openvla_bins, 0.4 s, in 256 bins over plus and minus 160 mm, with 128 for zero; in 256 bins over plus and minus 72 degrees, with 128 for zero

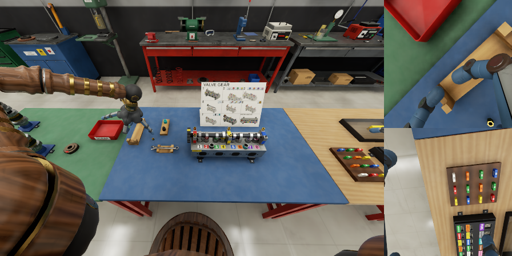R 864 107 482, 0 66 75, 79 -46 41, 195, tips 0 -110 179, 145 0 158, 0 110 179, -146 0 158. L -395 -4 807, -41 58 71, 6 -76 65, 23, tips 0 21 163, 146 0 158, 0 -22 162, -146 0 158. Base. Head 10 48. Camera 690, 0 -66 -75

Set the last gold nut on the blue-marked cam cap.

128 128 128 128 128 128 255 128 128 128 128 128 128 128 128 128 128 128 128 167 129 111 144 108 83 30 128 128 128 128 128 128 128 128 128 128 128 128 128 128 128 128 128
